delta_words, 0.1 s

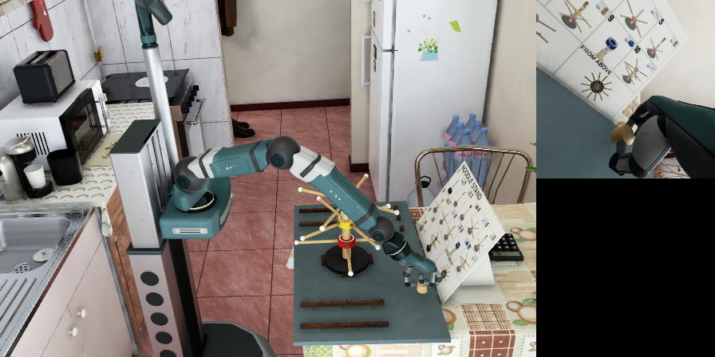R 375 1128 1249, 4 99 -12, 96 -7 -26, 14, tips 17 26 106, 17 66 108, 6 44 66. Base. Camera 1192, -4 50 87, 100 8 0

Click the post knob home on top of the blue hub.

R left 24 up 55 near 15 tipaway 5 cw 10 tipright 6 close 3t500502499i500496499m500500500 B500500500
